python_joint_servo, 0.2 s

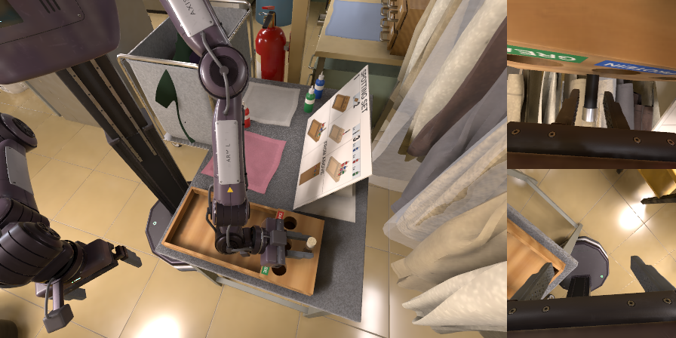R joints -4 -2 -9 104 -16 -100 24, 421 -139 180, 0 0 -100, 0 -100 0, 110. L joints 45 10 -103 36 -13 -78 -31, 581 285 83, 51 78 -36, -83 55 0, 34. Torso joints 946. Base. Camera 671 108 701, -50 25 -83, 52 85 -6
right.servo_j([-0.069, -0.038, -0.155, 1.809, -0.272, -1.752, 0.419])
right.gripper.move(0.110)
left.servo_j([0.792, 0.170, -1.800, 0.634, -0.221, -1.365, -0.547])
left.gripper.move(0.034)
torso.move(0.946)
base.move(0.000, 0.000, 0.000)

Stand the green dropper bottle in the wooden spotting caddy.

right.servo_j([-0.070, -0.038, -0.155, 1.810, -0.272, -1.752, 0.419])
left.servo_j([0.795, 0.206, -1.772, 0.765, -0.253, -1.461, -0.539])
